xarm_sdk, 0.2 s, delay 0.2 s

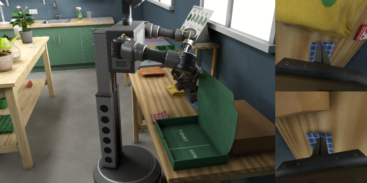R 551 -76 852, 37 19 -91, -82 -40 -41, 2. L 462 102 851, 40 11 -91, 82 40 41, 2. Base. Camera 459 -1657 1658, -19 89 -41, 98 20 -2
right.set_servo_cartesian([551.1, -76.3, 851.9, -155.7, 0.3, -63.6])
right.set_gripper_position(14)
left.set_servo_cartesian([462.5, 102.2, 850.7, 155.9, 3.8, 114.5])
left.set_gripper_position(13)
base.move(0.0, 0.0, 0.0)

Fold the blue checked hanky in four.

right.set_servo_cartesian([548.4, -79.1, 843.1, -155.1, 0.0, -63.7])
right.set_gripper_position(0)
left.set_servo_cartesian([458.9, 100.3, 842.5, 155.3, 3.3, 114.6])
left.set_gripper_position(0)
base.move(-0.2, 0.0, 0.0)
